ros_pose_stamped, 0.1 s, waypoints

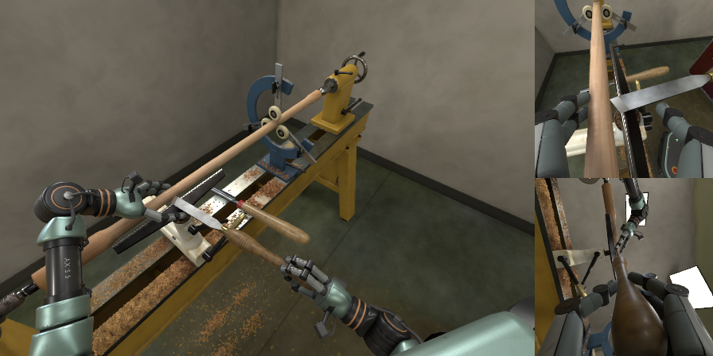R 348 -136 1114, 74 65 15, -7 -15 99, 12, tips 0 -15 143, 12 13 145, -12 15 145. L 601 100 1136, 30 -73 -62, -94 -35 -5, 90, tips 0 54 145, 12 -53 147, -12 -53 146. Base. Head -17 46. Camera 129 -23 1659, 66 -21 -72, -29 -96 0
right_pose: {position: {x: 0.3479, y: -0.1357, z: 1.1143}, orientation: {x: 0.288, y: 0.586, z: 0.700, w: 0.289}}
right_gripper: {position: 0.0123}
right_thumb: {thumb_x: 0.0000, thumb_y: -0.0151, thumb_z: 0.1435}
right_index: {index_x: 0.0115, index_y: 0.0132, index_z: 0.1449}
right_middle: {middle_x: -0.0115, middle_y: 0.0154, middle_z: 0.1450}
left_pose: {position: {x: 0.6013, y: 0.0999, z: 1.1357}, orientation: {x: 0.731, y: -0.523, z: 0.372, w: 0.231}}
left_gripper: {position: 0.0898}
left_thumb: {thumb_x: 0.0000, thumb_y: 0.0538, thumb_z: 0.1455}
left_index: {index_x: 0.0115, index_y: -0.0528, index_z: 0.1465}
left_middle: {middle_x: -0.0115, middle_y: -0.0534, middle_z: 0.1462}
base: {forward: 0.0000, left: 0.0000, turn_left: 0.000}
head: {pan: -0.299, tilt: 0.801}

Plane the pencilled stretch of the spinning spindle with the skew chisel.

right_pose: {position: {x: 0.3492, y: -0.1360, z: 1.1146}, orientation: {x: 0.287, y: 0.585, z: 0.701, w: 0.290}}
right_gripper: {position: 0.0009}
right_thumb: {thumb_x: 0.0000, thumb_y: 0.0040, thumb_z: 0.1344}
right_index: {index_x: 0.0115, index_y: 0.0000, index_z: 0.1397}
right_middle: {middle_x: -0.0115, middle_y: -0.0045, middle_z: 0.1353}
left_pose: {position: {x: 0.5996, y: 0.0981, z: 1.1320}, orientation: {x: 0.733, y: -0.522, z: 0.366, w: 0.236}}
left_gripper: {position: 0.0749}
left_thumb: {thumb_x: 0.0000, thumb_y: 0.0543, thumb_z: 0.1457}
left_index: {index_x: 0.0115, index_y: -0.0505, index_z: 0.1475}
left_middle: {middle_x: -0.0115, middle_y: -0.0456, middle_z: 0.1471}
base: {forward: 0.0003, left: 0.0002, turn_left: 0.000}
head: {pan: -0.308, tilt: 0.796}
